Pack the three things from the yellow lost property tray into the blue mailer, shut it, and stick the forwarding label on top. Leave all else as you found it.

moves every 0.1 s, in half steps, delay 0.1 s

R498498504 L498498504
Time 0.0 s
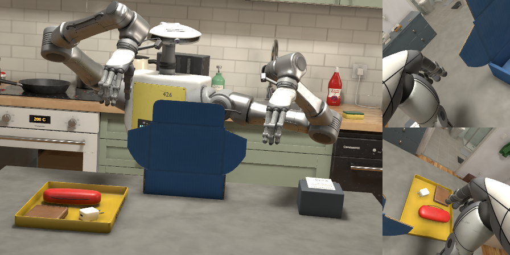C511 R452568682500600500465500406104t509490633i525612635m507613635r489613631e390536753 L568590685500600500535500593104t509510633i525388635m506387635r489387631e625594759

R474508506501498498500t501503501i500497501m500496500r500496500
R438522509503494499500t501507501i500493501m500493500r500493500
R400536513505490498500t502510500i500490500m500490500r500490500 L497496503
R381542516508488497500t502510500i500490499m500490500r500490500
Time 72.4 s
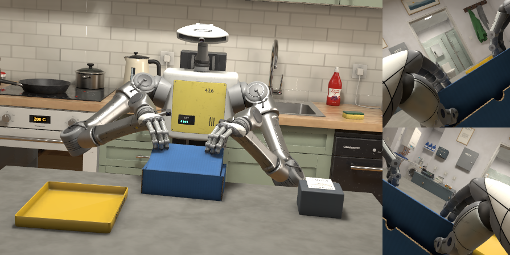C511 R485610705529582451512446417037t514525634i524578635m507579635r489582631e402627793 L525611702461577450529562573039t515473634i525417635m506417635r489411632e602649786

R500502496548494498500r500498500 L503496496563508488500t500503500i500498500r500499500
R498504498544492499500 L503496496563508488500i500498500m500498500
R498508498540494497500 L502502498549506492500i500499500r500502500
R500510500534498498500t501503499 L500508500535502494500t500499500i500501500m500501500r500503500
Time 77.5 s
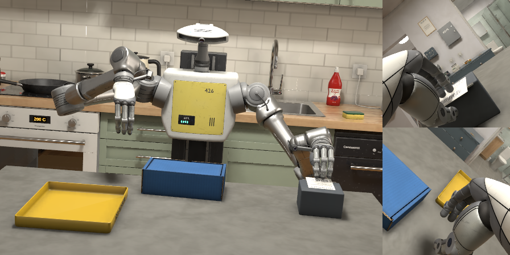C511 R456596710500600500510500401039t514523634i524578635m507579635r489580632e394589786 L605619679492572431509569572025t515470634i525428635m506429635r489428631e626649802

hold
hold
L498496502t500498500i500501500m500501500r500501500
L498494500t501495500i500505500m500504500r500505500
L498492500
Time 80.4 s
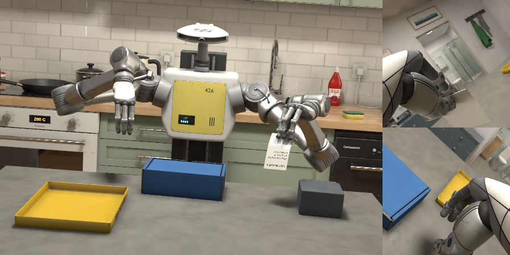C511 R456596710500600500510500401039t514523634i524578635m507579635r489580632e394589786 L572588680460572444542569558000t517456634i526446635m507442635r489449631e630626785

L389492516500552500500t502482493
L389492516500552500500t502482493m499506497e448474450
L387494516500552502500t502482493
L385496514500554502500t502482493
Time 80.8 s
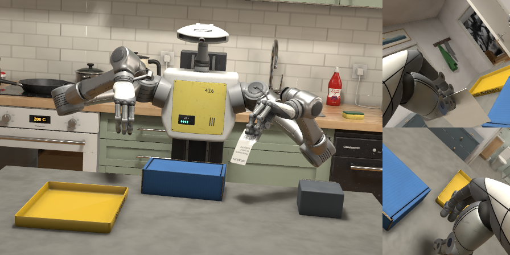C511 R456596710500600500510500401039t514523634i524578635m507579635r489580632e394589786 L549587683443572462561569540000t517456634i526446635m506443635r489449631e625619777

L385494512500552500500t502482493
L387492514500552500500t501482493
L387492514500552500500t501482493
L385492514500552500500t501482493
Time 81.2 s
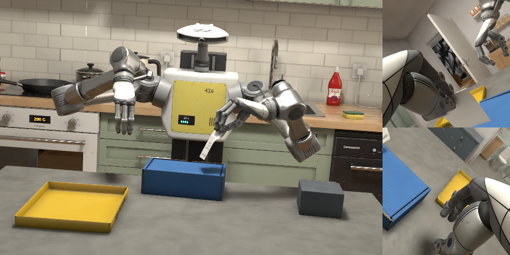C511 R456596710500600500510500401039t514523634i524578635m507579635r489580632e394589786 L525586686432572485571569515000t517456634i526446635m506443635r489449631e608612766

L389498514500548500500t501482493
L417518512500536500500t501482493
L451536510500520500500t501482493
L481530506t501482493
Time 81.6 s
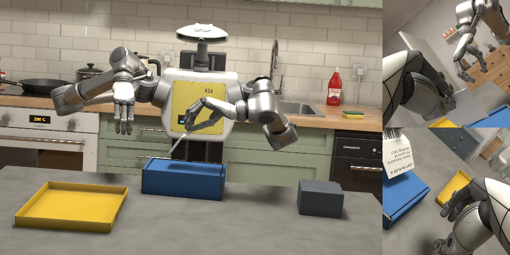C511 R455596710500600500510500401039t514523634i524578635m507579635r489580632e394589786 L505589689431572506572569493000t517456634i526446635m506443635r489449631e586602757

Lt501482493
L502500502500500500500t501482493
L502498502t501482493
Lt501482493
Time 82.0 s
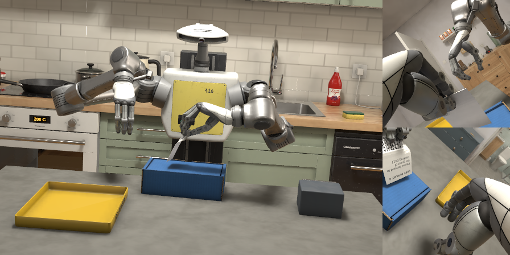C511 R456596710500600500510500401039t514523634i524578635m507579635r489580632e393589786 L503592689431572508572569492000t517456634i526446635m506443635r489449631e583602757

Lt501482493
L502498504t501482493m500507496
L502510504t501482493i496512495
L504530503t501482493
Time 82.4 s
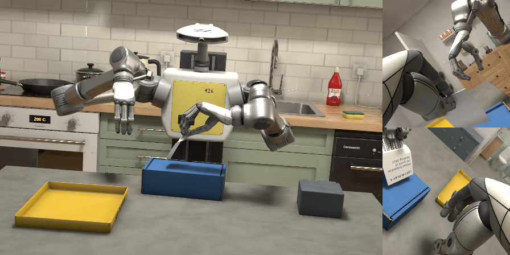C511 R455596710500600500510500401039t514523634i524578635m507579635r489580632e393589786 L503592689431572508572569492000t517457634i525446635m507443635r489449631e583602757

L512544503t501483493m499506497
L528548501500498500500t501483493i498513494
L536544500t501482493
L536544500t501481493
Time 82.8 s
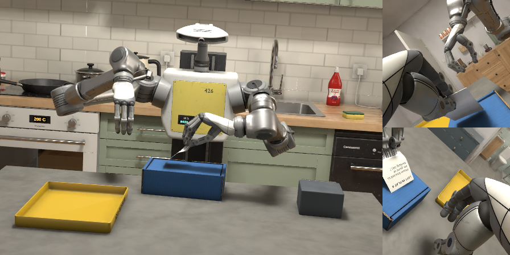C511 R455596710501600500510500401039t514523634i524578635m507579635r489580632e393589786 L507601689431572507572569493000t517458634i525447635m506443634r489449631e585607758

L526540501t501481492i496511495
L518538500t501481492
L514534500t501481493
L512532503t501482493
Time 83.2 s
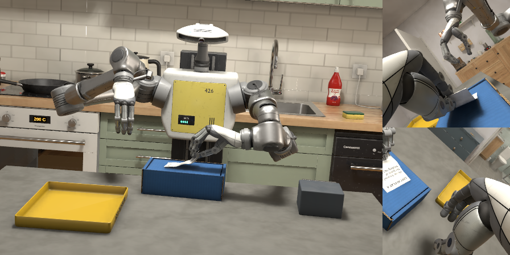C511 R456596710500600500510500401039t514523634i524578635m507579635r489580632e393589786 L511609688431572507572569493000t517457634i524446635m506444634r489449631e588612760

L508522503t501482493
Lt501482493
L500502502t500482493r500504498
Lt500482493m500505498
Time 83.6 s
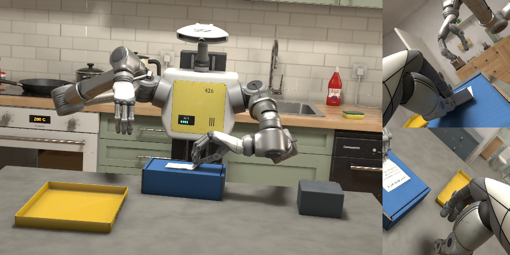C511 R456596710500600500510500401039t514523634i524578635m507579635r489580632e393589786 L513613688431572507572569493000t517457634i523446635m506444634r489448632e588614761

Lt500482493
L498500504499500488500t500491497i499506498m500502499r500502499
L493498505496500466500t500499500i500500501m499500500r500499500e496458486
L487496506496500450500t500501500m500499500e492436481
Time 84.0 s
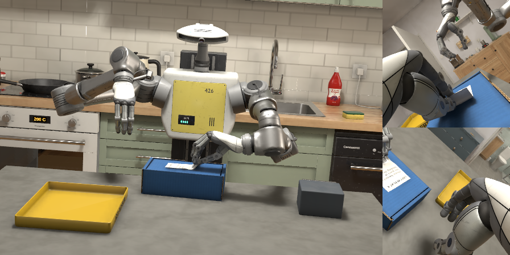C511 R456596710500600500510500401039t514523634i524578635m507579635r489580632e393589786 L513613688435576506575565492000t517457634i524445636m506444634r488448632e588613761

L481496506495500444500t500501500i500500499r500499500
L479498507493500444500t500501500i500497501m500499500r500499500
L479498507493500444500t500500499i500498500m500498500r500498500
L481502506493500444500t500503499i500491500m500495500r500495500
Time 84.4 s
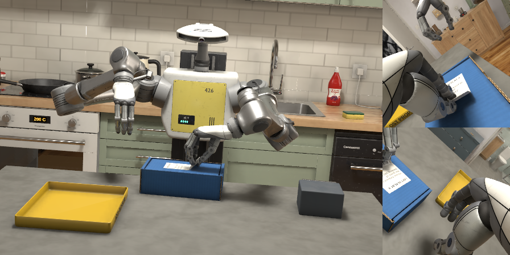C511 R456596710500600500510500401039t514523634i524578635m507579635r489580632e393589786 L511613689468595503594532490000t517460634i524444636m506443634r488446632e585601757

L479504507493500442500t499509500i500485498m500491501r500489500
L481506506493500442500t498513500i501480498m500488501r500488499
L483506506493500444500t497516500i501487500m500488501r500487499
L489504505494500454500t497517499i501492501m500488500r500486500
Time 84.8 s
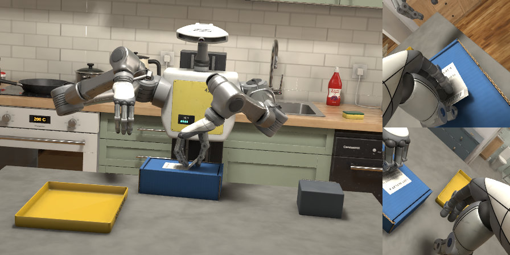C511 R455596710500600500510500401039t514523634i524578635m507579635r489580632e393589786 L508615689508600500599492489025t515471634i524427634m506431635r488435631e574589755

L496500502494500470500t497519499i501492501m500485501r500485501
L506500501496500486500t497522498i501483501m500482501r500486501
L510502499t497521498i501479502m501480502
L510504501t499503500i501483501m501485501r500495500
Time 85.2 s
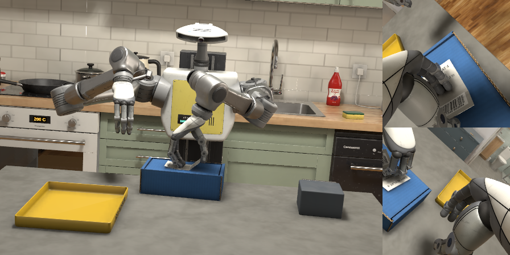C511 R455596710500600500510500401039t514523634i524578635m507579635r489580632e393589786 L508614689526597497596474490055t512491632i524422634m506419634r488416632e565582755

L506506501t501491502i501486501m501488502
L504508502t502488502i501487501m500490502
L504508502502500498500t501493501
L506508503i501489501m500492502
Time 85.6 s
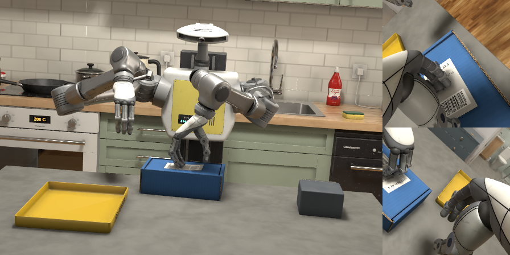C511 R456596710500600500510500401039t514523634i524578635m507579635r489580632e394589786 L509614689525597497596474490056t513485634i525415635m507412634r488414632e566581755

L506508503m500494502
L504502502m500495502
L498488502m500497502
L483480506i500495500m500498502
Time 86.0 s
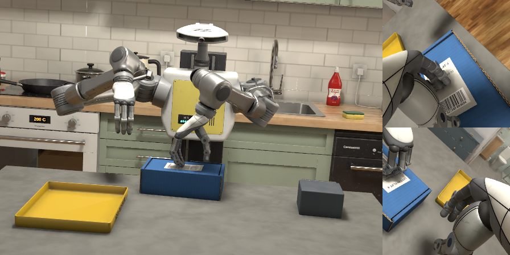C511 R455596710500600500510500401039t514523634i524578635m507579635r489580632e393589786 L510613689526597497596474490059t513484634i525408636m507409636r488414632e566581755

L457482509i500504500m500502500
L453498512i499508500m500506499
L469520510i499508499m500506498
L491526505m500504499
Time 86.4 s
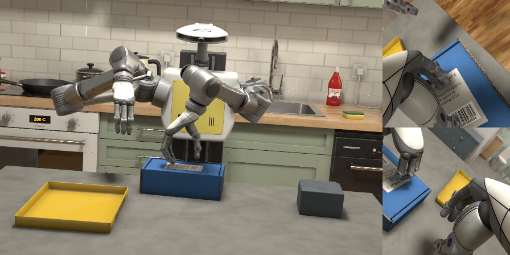C511 R455596710501600500510500401039t514523634i524578635m507579635r489580632e393589786 L502612690527596497596473490057t513484634i525411636m507411636r488414632e559578755

L500516502i500502500m500502500
L508500503
L516486500
L548478496
